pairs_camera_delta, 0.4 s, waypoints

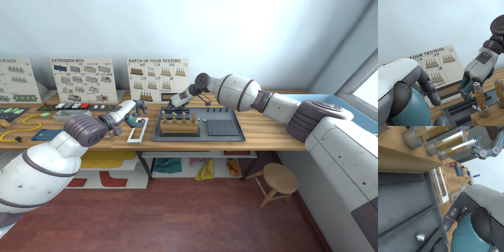R -84 -114 794, -31 23 92, -89 26 -37, 9, tips 24 37 133, 27 79 135, 8 54 93. L -217 -43 623, 39 25 89, -7 97 -24, 10, tips 24 -36 133, 26 -80 135, 9 -54 93. Base. Head 0 45. Camera 544, 0 -71 -71

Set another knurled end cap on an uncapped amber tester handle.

R: position x=-8 y=+32 z=+27 rotation rx=-0.1 ry=-7.5 rz=-6.7 grip=+1 thumb thumb_x=+0 thumb_y=+0 thumb_z=+0 index index_x=+0 index_y=+1 index_z=+0 middle middle_x=+0 middle_y=+0 middle_z=+0 | L: position x=+0 y=+0 z=+0 grip=+1 thumb thumb_x=+0 thumb_y=+0 thumb_z=+0 index index_x=+0 index_y=+0 index_z=+0 middle middle_x=+0 middle_y=+0 middle_z=+0 | base forward=+0 left=+0 turn_left=+0.0
